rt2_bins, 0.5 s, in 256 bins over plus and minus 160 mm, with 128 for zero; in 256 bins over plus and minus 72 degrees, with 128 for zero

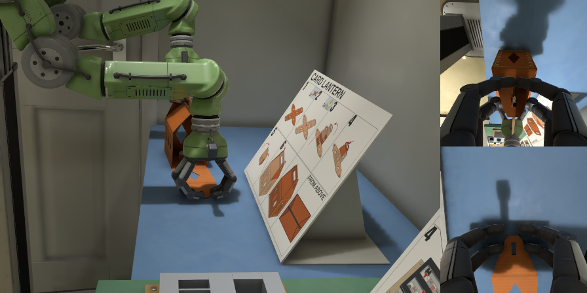R 355 -253 0, 0 -13 -99, -100 0 0, 17, tips 18 -20 129, 18 13 128, -18 24 130, -18 -25 130. L 354 47 135, 1 -31 -95, 100 0 1, 0, tips 18 9 130, 18 -4 130, -18 -7 131, -18 9 130. Base. Camera 143 -1179 436, 24 92 -31, 97 -23 6

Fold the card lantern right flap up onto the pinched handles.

0 128 134 162 130 128 129 222 128 128 128 128 128 128 128 128 128 128 129 128 128 128 128 128 128 128 255 128 128 128 128 128 128 128 128 128 128 128 128 128 128 128
